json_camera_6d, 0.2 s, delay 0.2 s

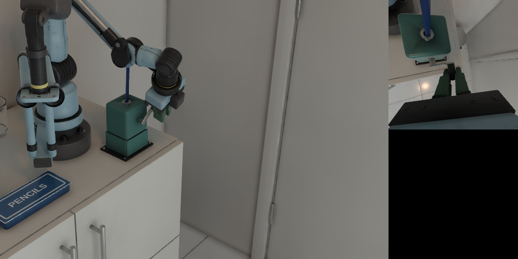R -79 -41 1604, -11 50 86, 57 -68 47, 15. Camera 905, 4 -86 -51
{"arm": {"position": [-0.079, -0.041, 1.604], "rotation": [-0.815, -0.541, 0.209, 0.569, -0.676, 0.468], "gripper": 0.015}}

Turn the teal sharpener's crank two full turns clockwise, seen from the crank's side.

{"arm": {"position": [-0.082, 0.009, 1.634], "rotation": [-0.815, -0.538, 0.216, 0.572, -0.683, 0.455], "gripper": 0.000}}
